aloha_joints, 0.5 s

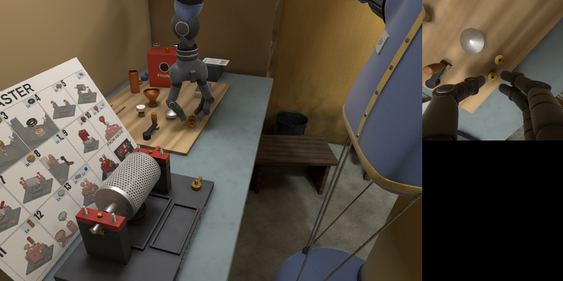R joints 118 28 -126 123 -60 11 -30, 614 -120 862, -4 -2 -100, -87 -50 4, 28, tips 0 -26 177, 15 25 178, -15 25 178. Torso joints 606. Camera 420 673 1293, 13 -83 -55, -98 -18 3
[2.063, 0.490, -2.199, 2.150, -1.052, 0.199, -0.529, 0.19, 0.000, -0.026, 0.177, 0.015, 0.025, 0.178, -0.015, 0.025, 0.178, 0.606]

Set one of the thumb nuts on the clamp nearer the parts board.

[2.058, 0.487, -2.199, 2.149, -1.050, 0.193, -0.526, 0.19, 0.000, -0.027, 0.176, 0.015, 0.025, 0.178, -0.015, 0.025, 0.178, 0.606]
